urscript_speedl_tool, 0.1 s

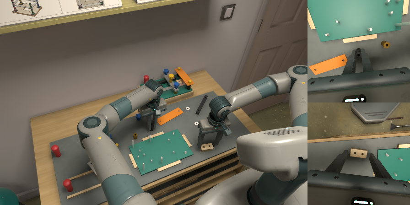R 287 955 653, 0 100 0, -98 0 -21, 76. L 17 971 765, 0 100 0, -91 -1 -41, 17. Base. Camera 1014, 2 72 69, 100 -3 0

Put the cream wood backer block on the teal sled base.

speedl(in_tool([0.000, 0.000, 0.000, 0.00, 0.00, 0.00]), a=5) # right
rq_move(103) # right
speedl(in_tool([0.013, 0.028, -0.089, 0.04, 0.00, 0.00]), a=5) # left
rq_move(232) # left
set_base([0.000, 0.000, 0.00])
